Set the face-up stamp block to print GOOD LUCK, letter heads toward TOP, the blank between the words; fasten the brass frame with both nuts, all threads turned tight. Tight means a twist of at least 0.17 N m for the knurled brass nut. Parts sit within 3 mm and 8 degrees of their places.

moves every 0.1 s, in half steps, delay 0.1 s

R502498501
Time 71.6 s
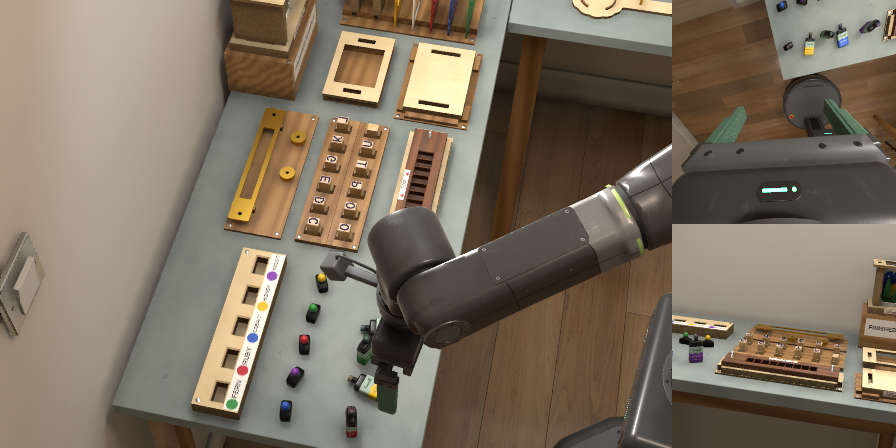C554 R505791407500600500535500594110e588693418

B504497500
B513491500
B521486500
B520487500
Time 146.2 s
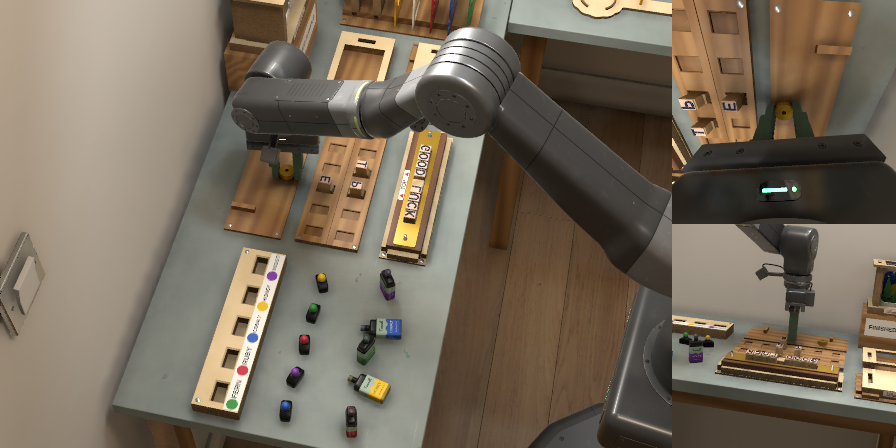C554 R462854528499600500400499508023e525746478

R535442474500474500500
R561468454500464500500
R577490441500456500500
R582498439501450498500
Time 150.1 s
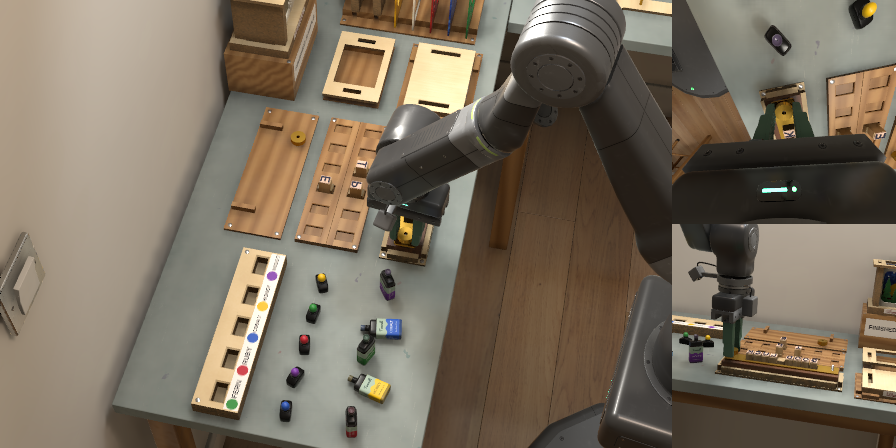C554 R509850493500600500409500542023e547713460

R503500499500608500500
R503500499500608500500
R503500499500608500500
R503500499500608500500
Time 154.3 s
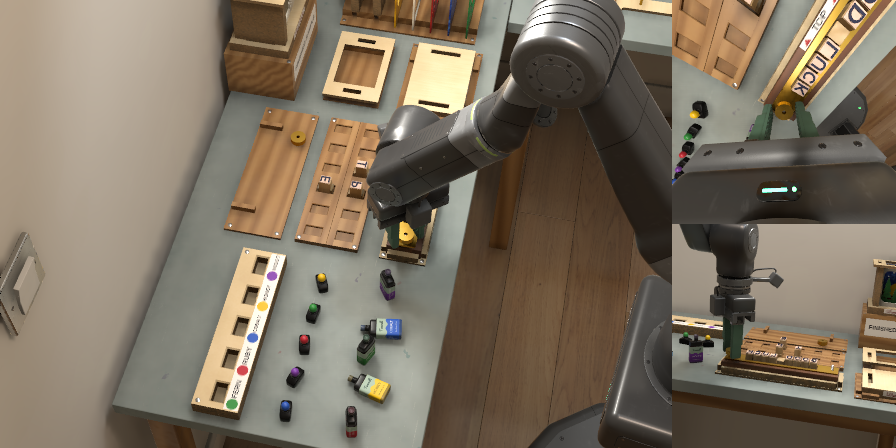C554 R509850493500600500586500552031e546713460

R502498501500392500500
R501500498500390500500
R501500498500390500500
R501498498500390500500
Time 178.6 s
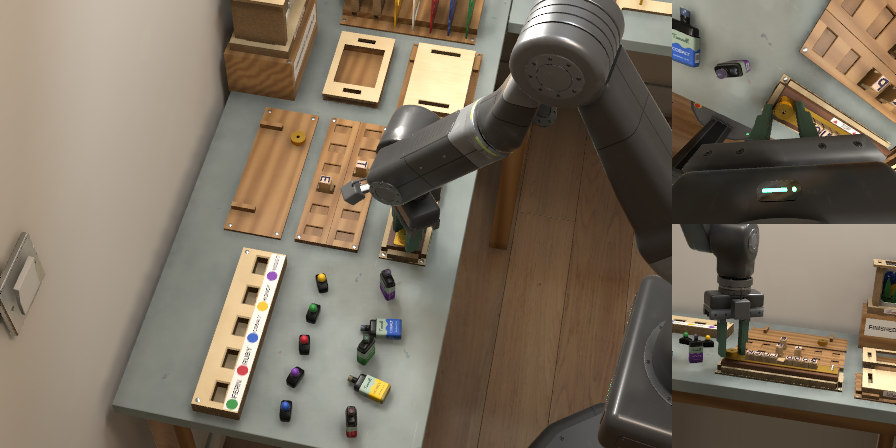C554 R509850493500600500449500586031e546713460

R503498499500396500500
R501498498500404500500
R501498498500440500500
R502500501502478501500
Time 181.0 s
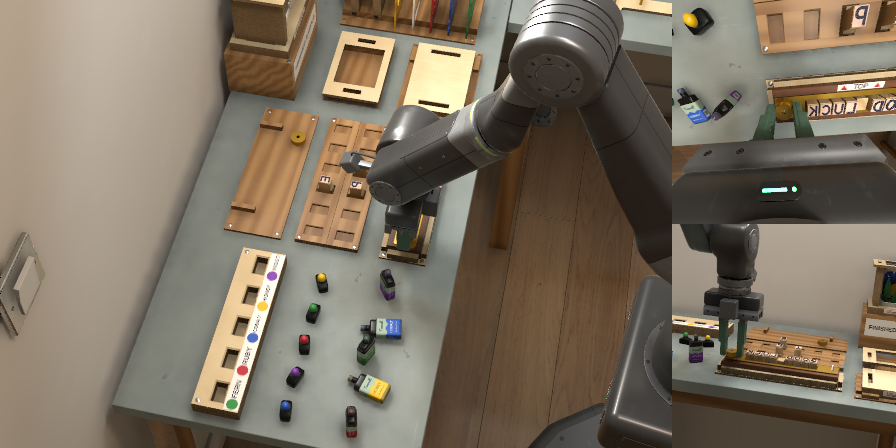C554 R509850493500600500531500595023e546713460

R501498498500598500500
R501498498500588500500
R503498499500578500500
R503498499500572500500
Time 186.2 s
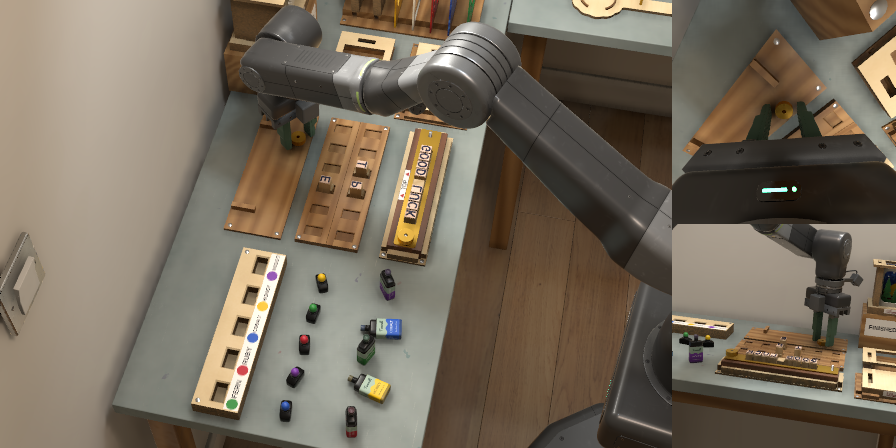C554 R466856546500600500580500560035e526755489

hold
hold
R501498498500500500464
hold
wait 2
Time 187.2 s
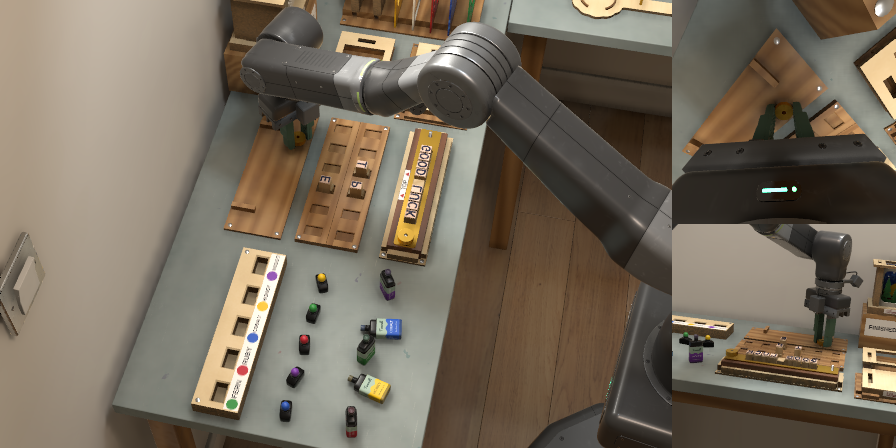C554 R466856546500600500580500560024e526755489

R507448499500482500500
R519434497500450500500
R536444496500424500500
R552470496500408500500
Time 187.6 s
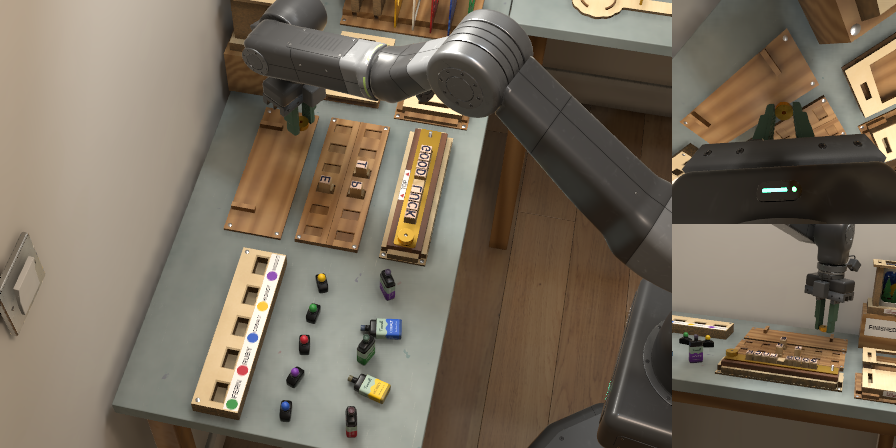C554 R469845546499600500562501578024e529749488

R561492495501402498500
R560498497501400498500
R558498496500400500500
R554498495500400500500
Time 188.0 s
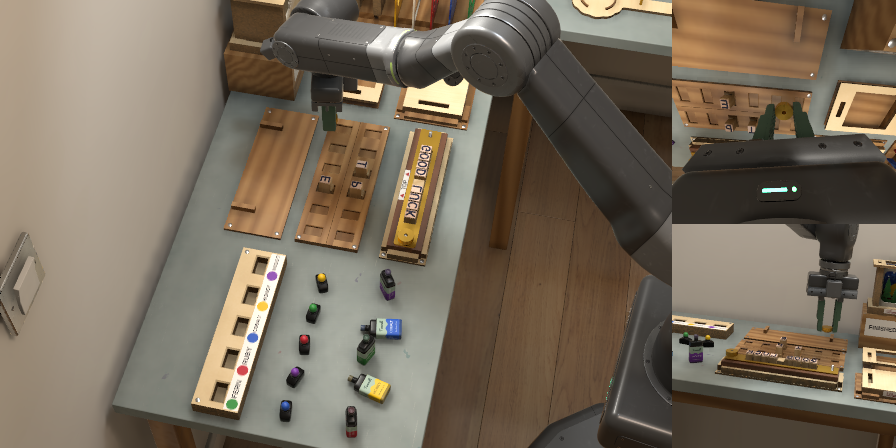C554 R481843546500600500494500600024e535739487

R554498497500400500500
R554498497501400498500
R554496497501400498500
R554498495500400500500
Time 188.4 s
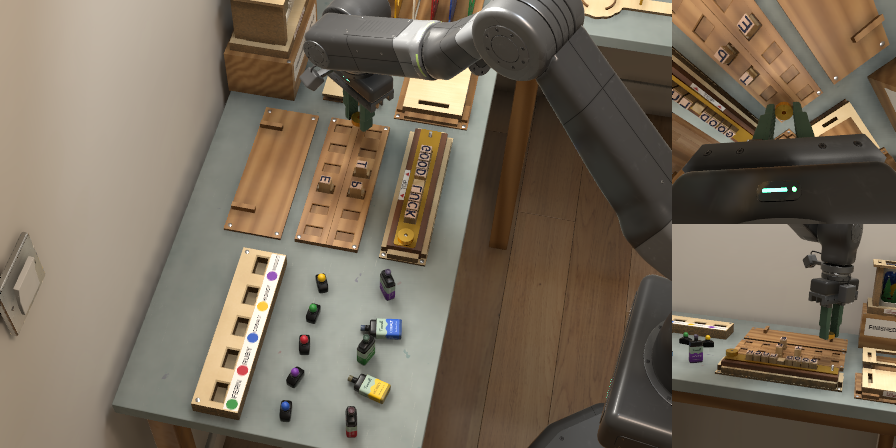C554 R493843545501600500427500569024e541732487

R556498496500400500500
R560498497500400500500
R562496496500404500500
R567498496500410500500
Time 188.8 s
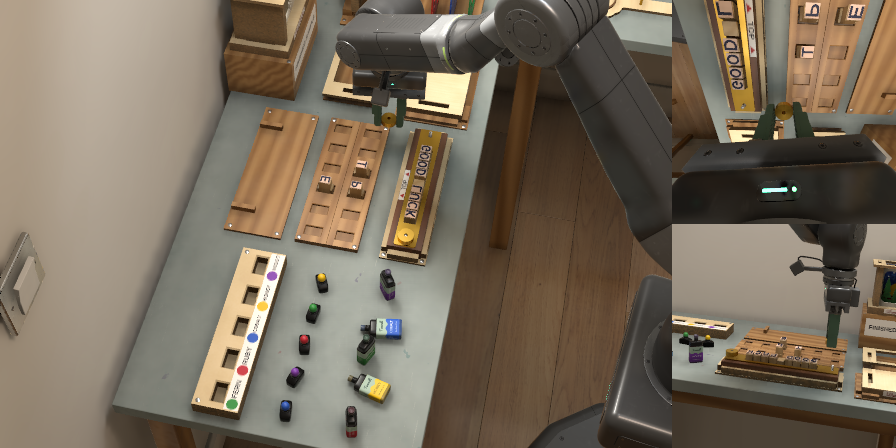C554 R505843545500600500400500501024e547726487

R563502494500428500500
R554506497500456500500
R538510497500480500500
R526512496
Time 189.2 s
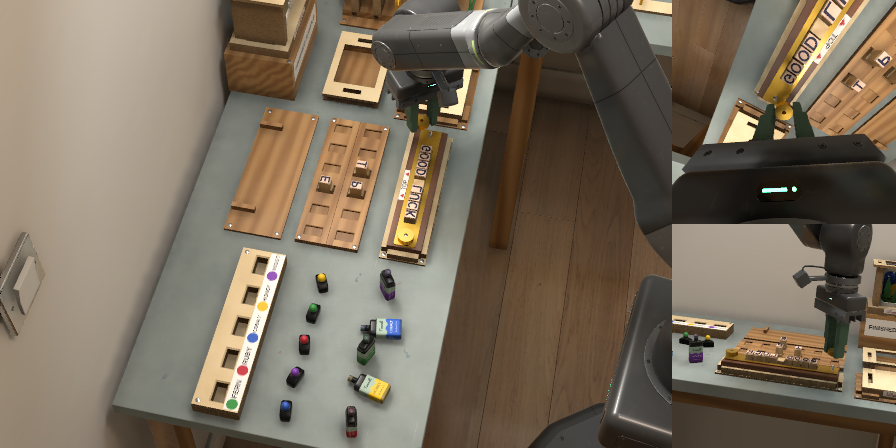C554 R517844544500600500410500457024e553722488

R514508497
R508502497
hold
hold
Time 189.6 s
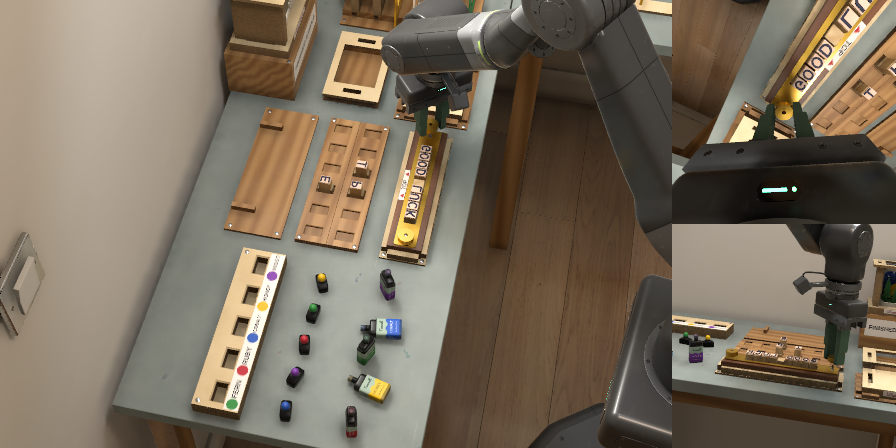C554 R520846544500600500410500456024e554721488

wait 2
R501502498
R501504498
R501506498
R501506498
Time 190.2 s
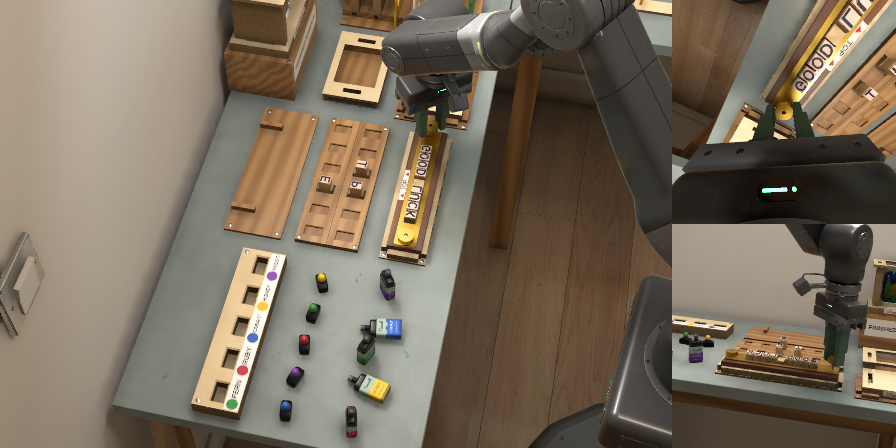C554 R520847544500600500410500456024e554722489

R501508498500498500500
R501508498
R501512498
R501508498
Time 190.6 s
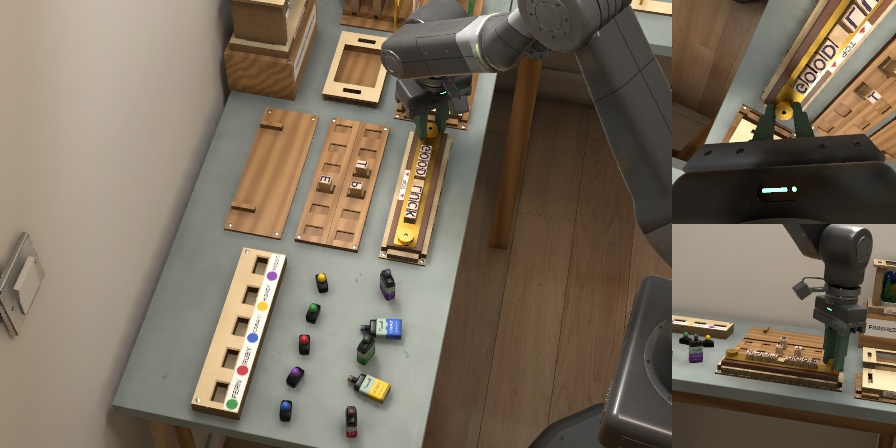C554 R520849544500600500410500455024e553723489

hold
hold
R501500498500546500500
R501500498500592500500
R501500498500608500500
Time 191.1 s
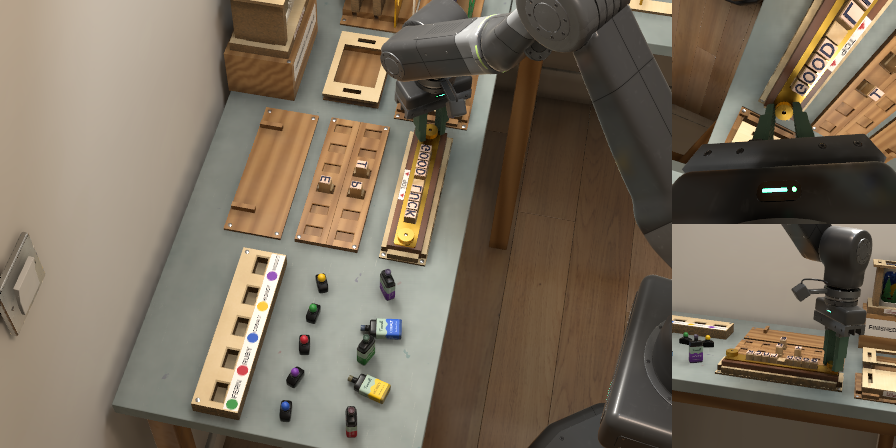C554 R520850544500600500405500467024e553723490

R501500498500610500500
R501500498500610500500
R503500499500610500500
R503498499500610500500
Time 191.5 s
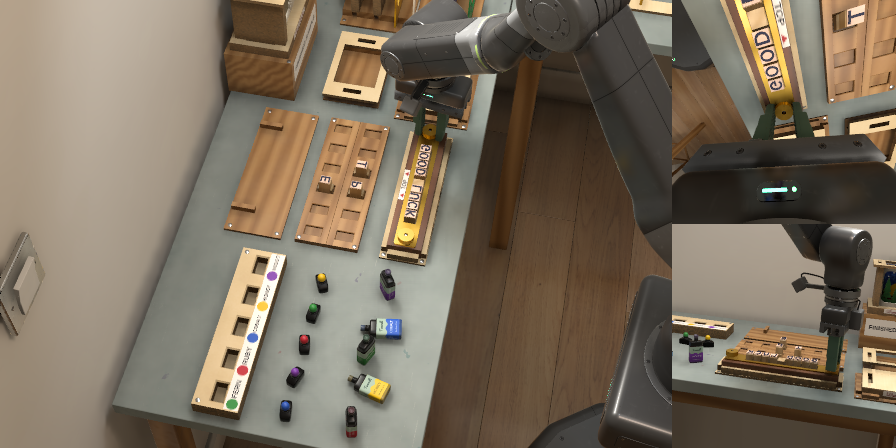C554 R520850544500600500411500546024e553723490

R503498499501610498500
R501498498501610498500
R501498498500610500500
R502498496502608501500
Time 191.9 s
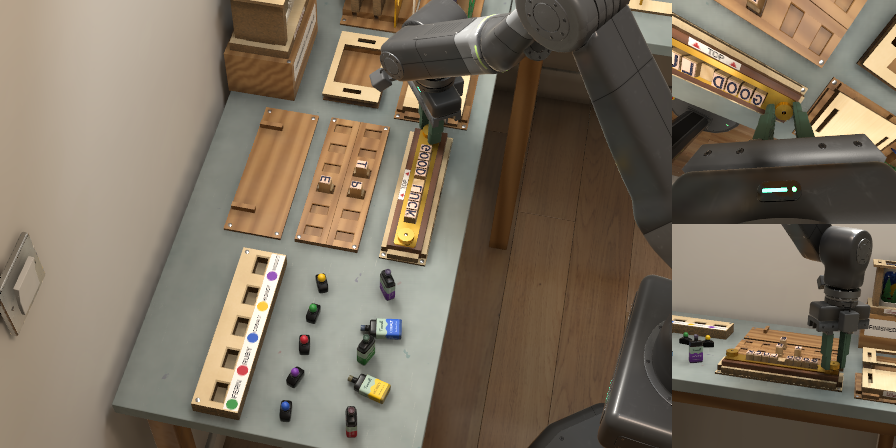C554 R520850544501600500474500596024e553723490

R502498496500608500500
R501498498500608500500
R501498498500608500500
R501498498500608500500
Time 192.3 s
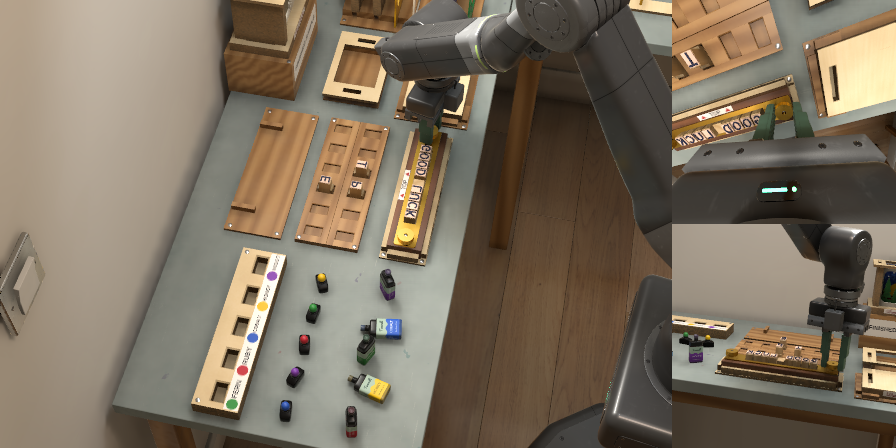C554 R520850544500600500552500585024e553723490

R501498498500610500500
R501498498502610501500
R501498498502608501500
R501498498500608500500
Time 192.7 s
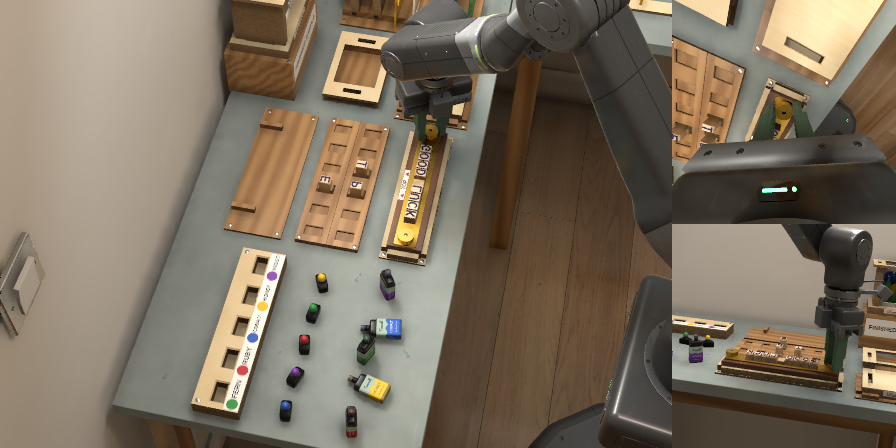C554 R520850544500600500598500520024e553723490

R501498498500608500500
R501498498500610500500
R501498498500610500500
R501498498500608500500
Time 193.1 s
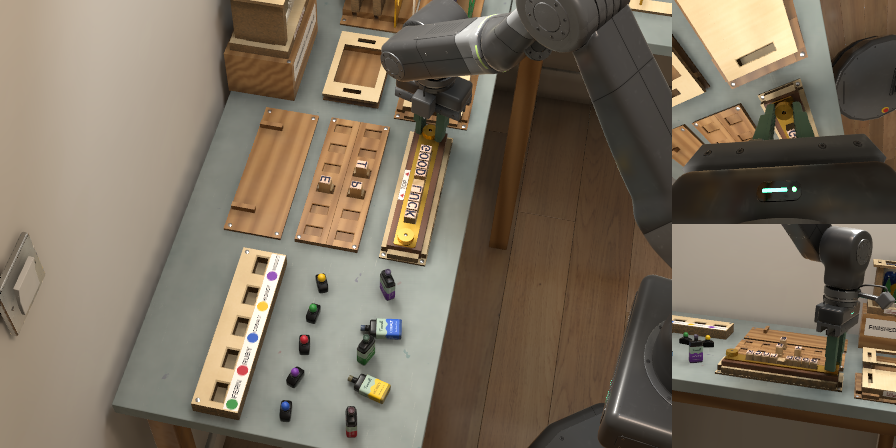C554 R520850544500600500582500442024e553723490

R501498498500608500500
R501498498500608500500
R501498498500608500500
R501498498500610500500
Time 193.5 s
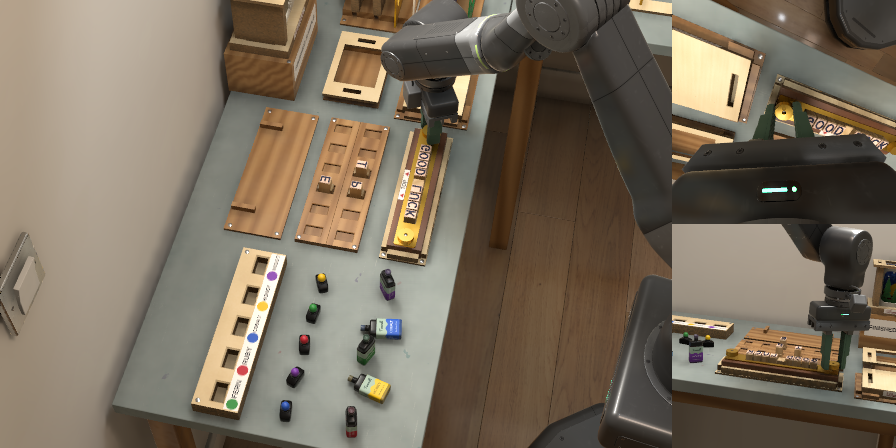C554 R520850544500600500514500401024e553723490

R501498498501602498500
R501498498501564498500
hold
hold
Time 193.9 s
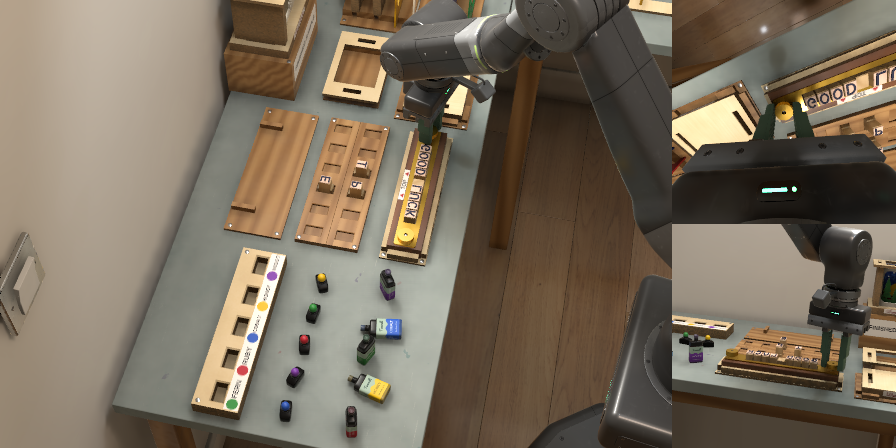C554 R520850544501600500449500414024e553723490

R501498498502500501500
hold
hold
R501498498500500500510
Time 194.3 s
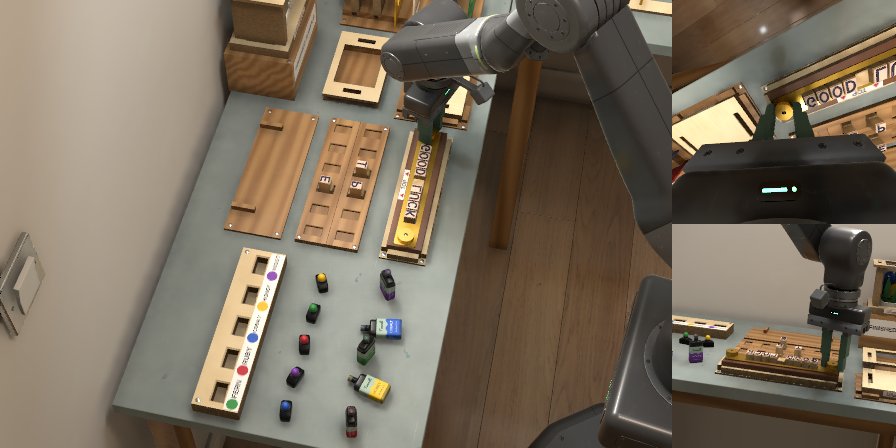C554 R520850544500600500447500415024e553723490

R501498498500500500507
hold
hold
R501500498500494500500
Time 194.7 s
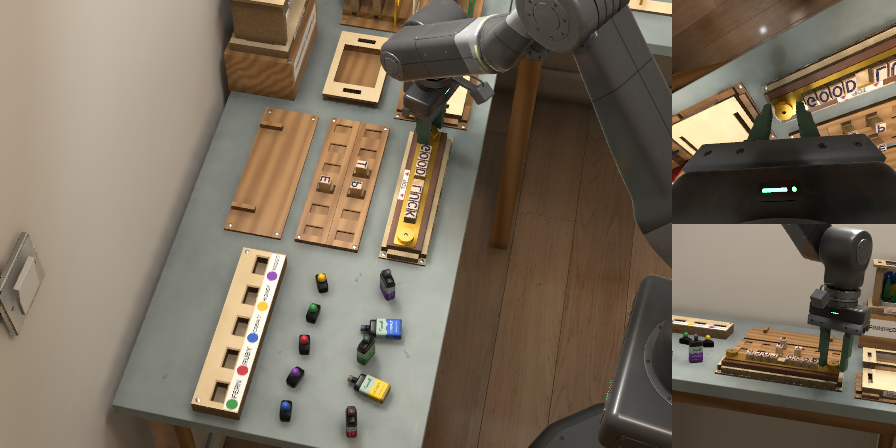C554 R520850544500600500447500415031e553723490

R501500498500454500500
R502498496500414500500
R502498496500394500500
R501498498500390500500
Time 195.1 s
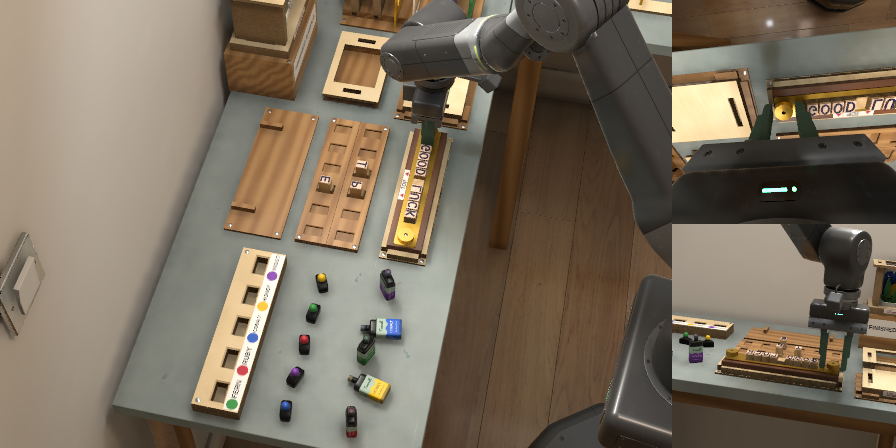C554 R520850544501600500478500402031e553723490

R501498498500392500500
R503498499500392500500
R503498499500390500500
R501498498500390500500
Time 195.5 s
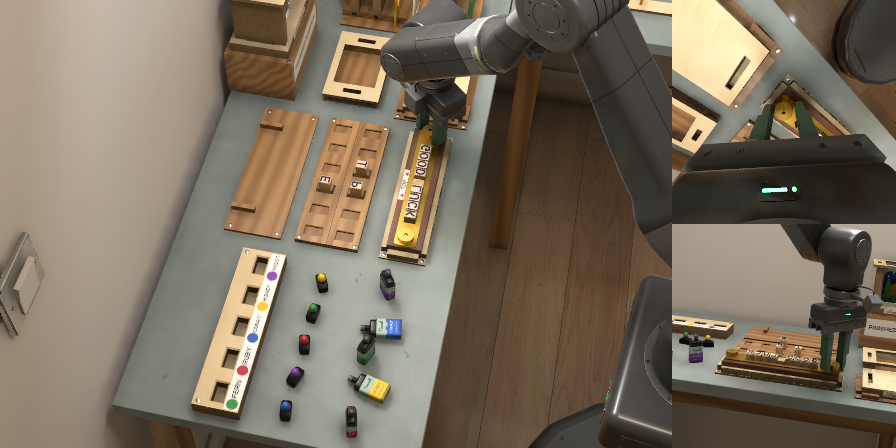C554 R520850544501600500564500424031e553723490

R501498498500390500500
R501498498500390500500
R501498498500392500500
R501498498500392500500
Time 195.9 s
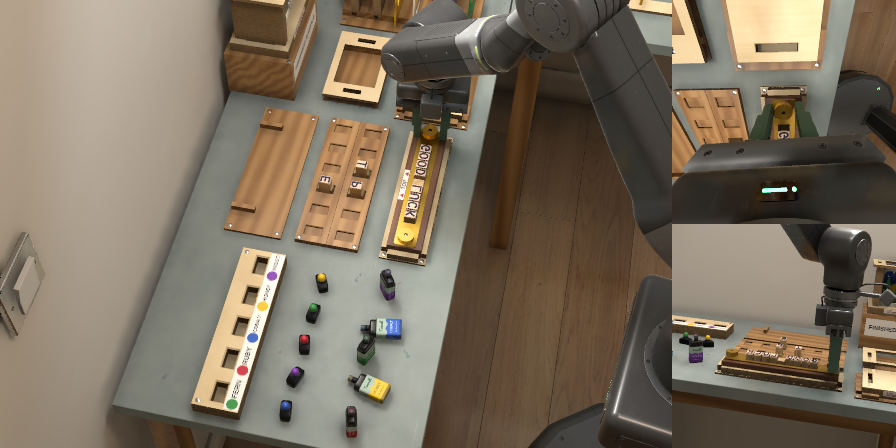C554 R520850544500600500600500496031e553723490

R501498498498390499500
R501498498500390500500
R501498498500392500500
R502498496500392500500
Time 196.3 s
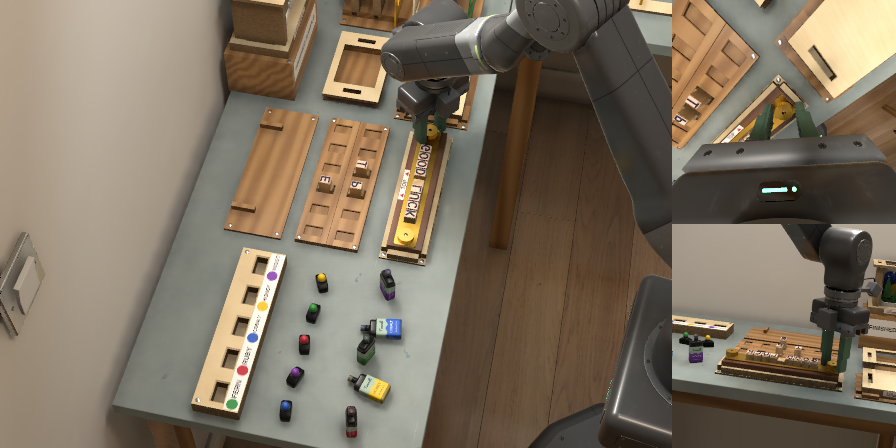C554 R520850544500600500571500570031e553723490

R501498498500390500500
R501498498500390500500
R501498498500392500500
R502498496500392500500
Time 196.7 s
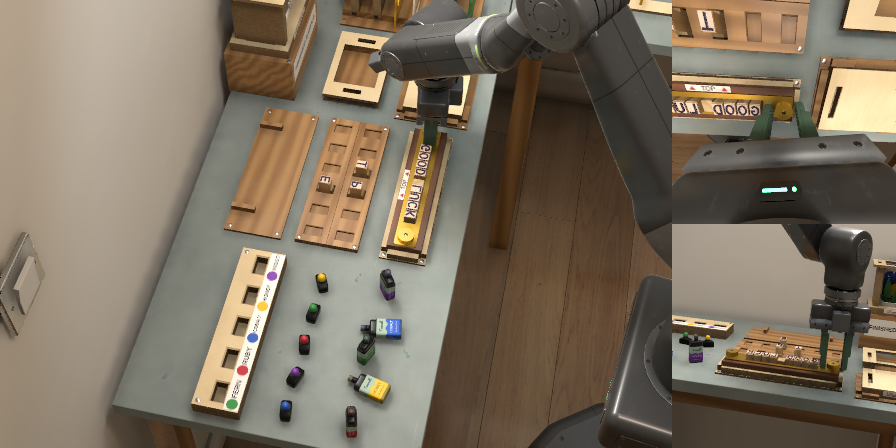C554 R520850544500600500497500600031e553723490

R502498496500390500500
R501498498500390500500
R501498498500390500500
R501498498500390500500
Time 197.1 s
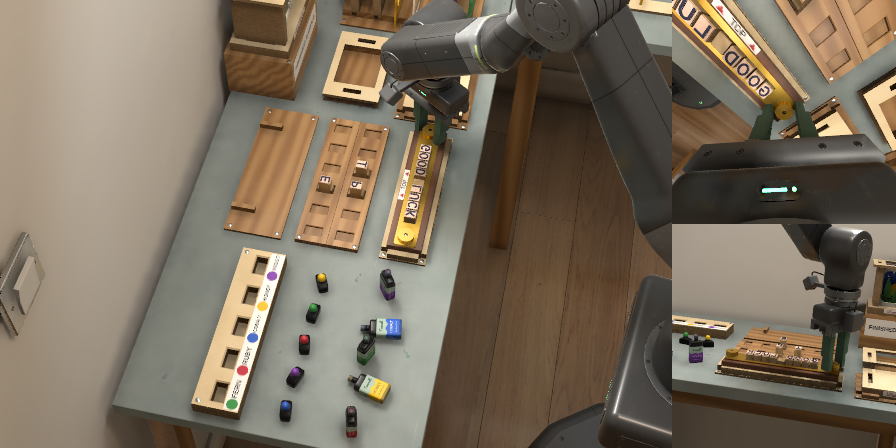C554 R520850544500600500425501566031e553723490

R501498498502392501500
R501498498502392501500
R501498498500390500500
R501498498500398500500
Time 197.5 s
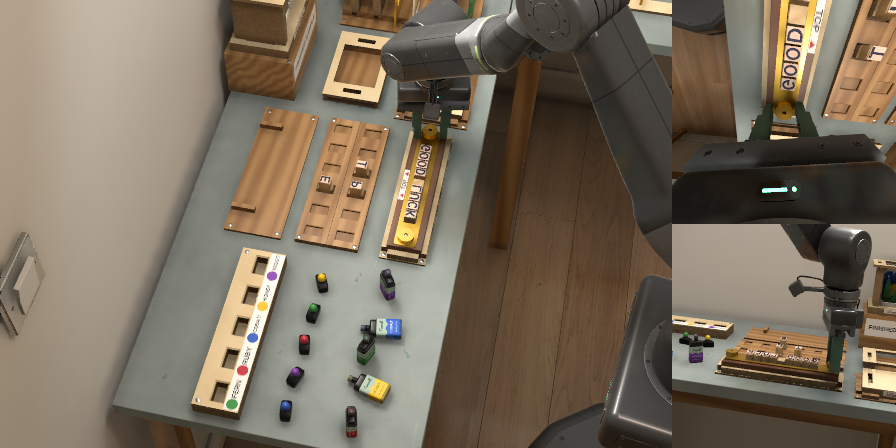C554 R520850544500600500401500490031e553723490

R503500499500436500500
hold
R501498498
hold
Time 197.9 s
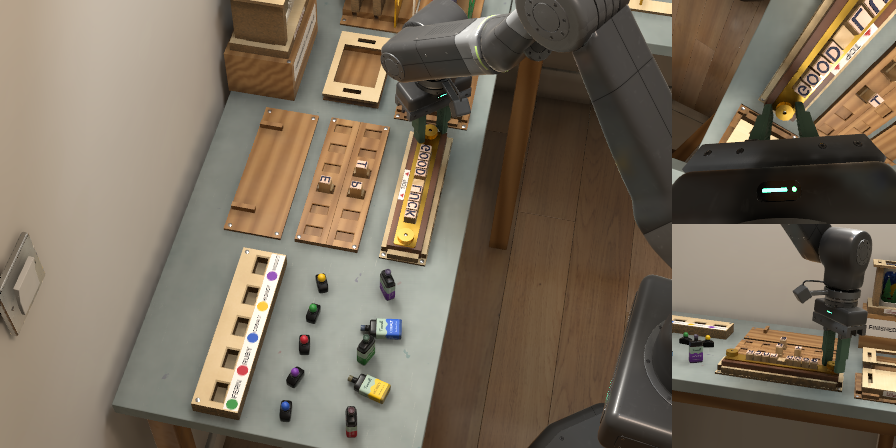C554 R520850544500600500412500453031e553723490

R501498498500500500469
R501498498
hold
hold
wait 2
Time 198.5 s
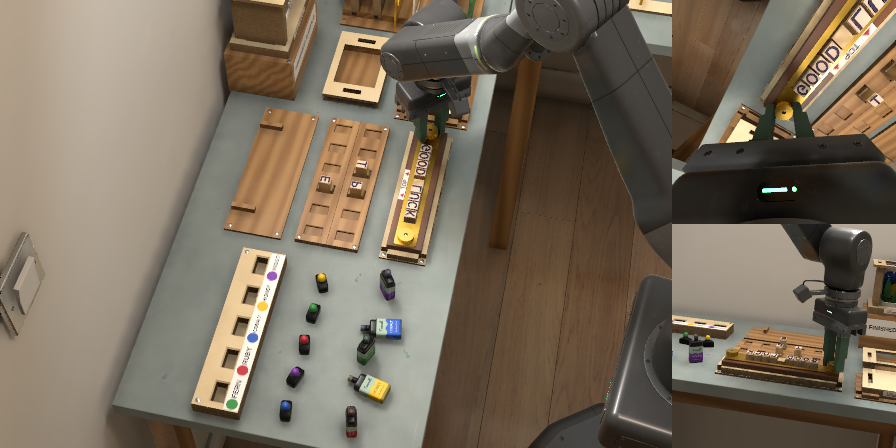C554 R520850544500600500412500453024e553723490

R502498496500508500500
R502498496500546500500
R502498496500586500500
R501498498500604500500
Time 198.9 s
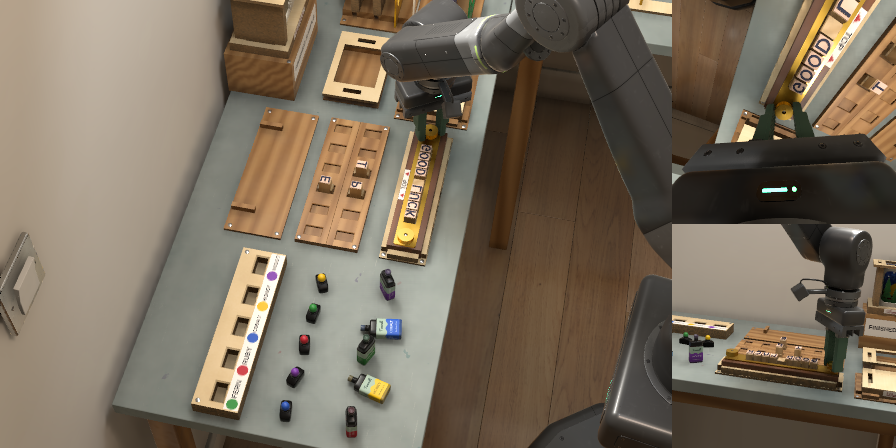C554 R520850544500600500403500475024e553723490

R501498498502608501500
R501498498502610501500
R501498498500610500500
R501498498500610500500
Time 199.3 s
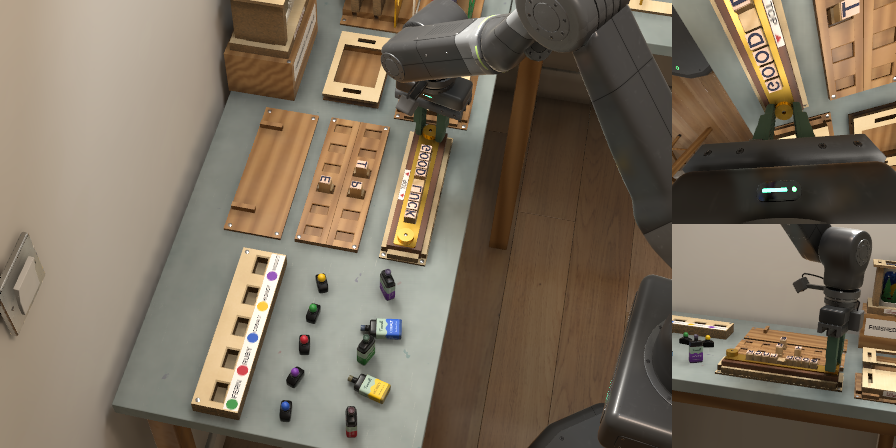C554 R520850544500600500415500553024e553723490

R501498498500610500500
R501498498500608500500
R501498498502608501500
R501498498502610501500
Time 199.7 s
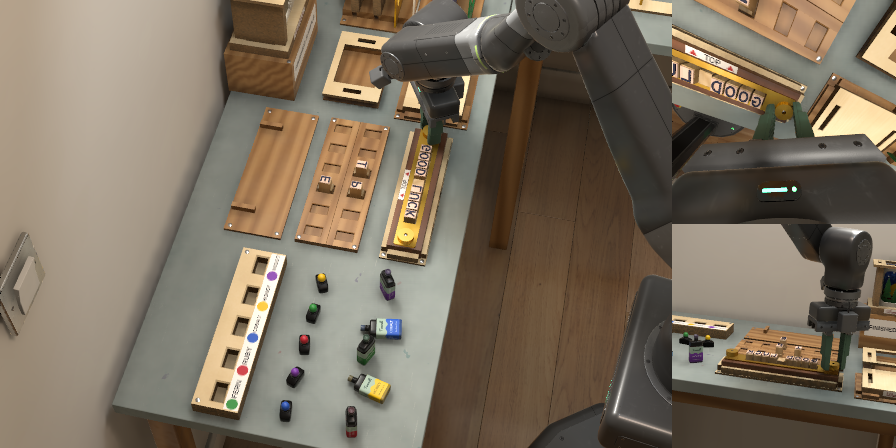C554 R520850544500600500481500598024e553723490

R501498498500610500500
R501498498500610500500
R501498498500610500500
R501498498502608501500
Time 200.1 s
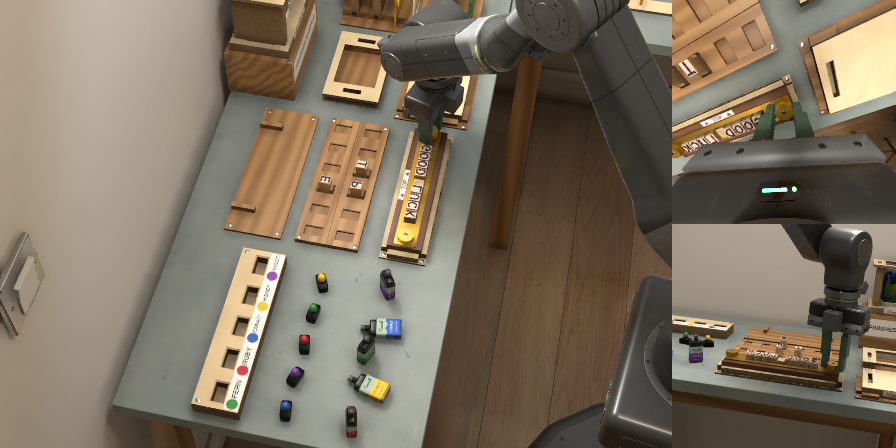C554 R520850544500600500559500580024e553723490

R501498498502608501500
R501498498500610500500
R501498498500610500500
R501498498500608500500
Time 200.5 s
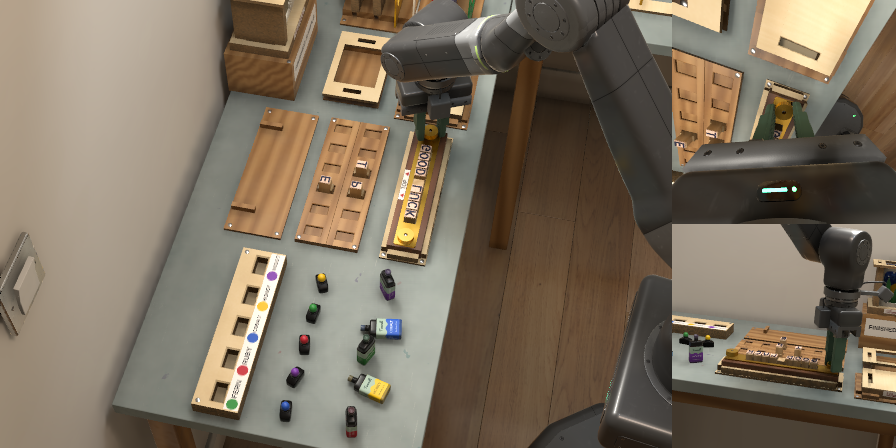C554 R520850544500600500599500511024e553723490

R501498498500608500500
R501498498500610500500
R501498498500610500500
R501498498500610500500
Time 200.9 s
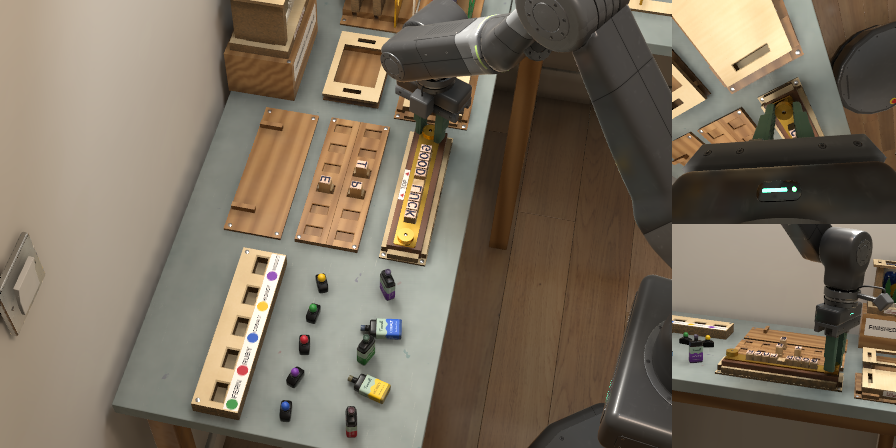C554 R520850544500600500576500435024e553723490

R501498498500610500500
R501498498500608500500
R501498498500608500500
R501498498500610500500
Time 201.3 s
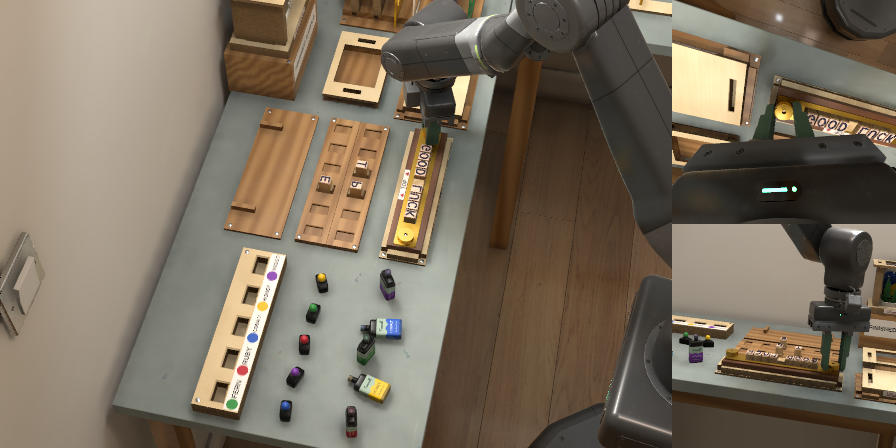C554 R520850544500600500505500400024e553723490

R501498498501602498500
R501498498501564498500
hold
R502498496502504501500
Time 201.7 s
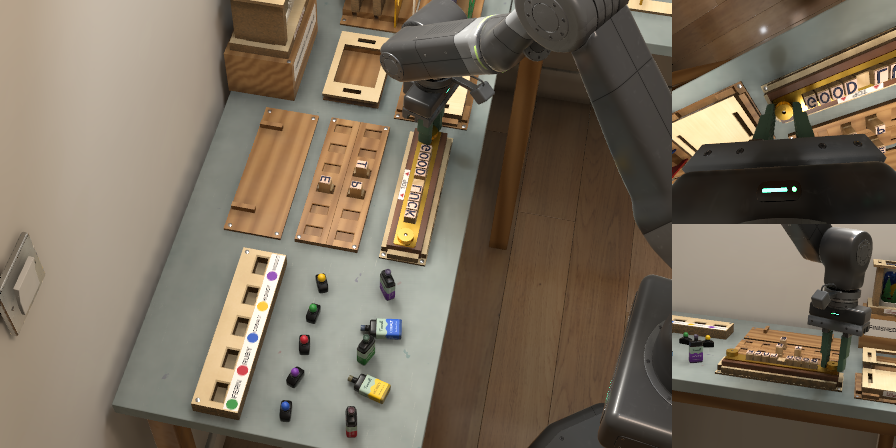C554 R520850544501600500448500415024e553724490

hold
hold
R501498498500500500510
R501498498500500500507
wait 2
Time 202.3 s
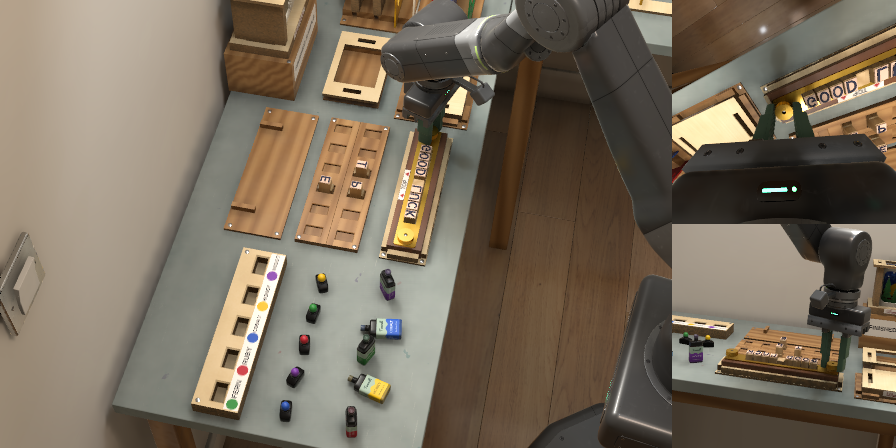C554 R520850544500600500447500415024e553723490

hold
hold
R501498498500492500500
R501498498500454500500
